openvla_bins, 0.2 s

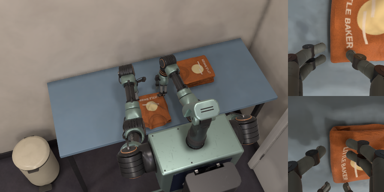R 86 -31 1890, -17 63 75, 30 76 -57, 35, tips 0 -26 145, 12 25 147, -12 26 146. L -44 -2 1868, 19 53 82, 28 77 -57, 34, tips 0 26 145, 12 -25 146, -12 -25 146. Base. Camera 1616, 1 -55 -84

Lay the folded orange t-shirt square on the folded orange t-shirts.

127 129 130 122 130 126 70 128 128 128 128 128 128 128 128 128 128 129 130 123 129 129 69 128 128 128 128 128 128 128 128 128 128 128 128
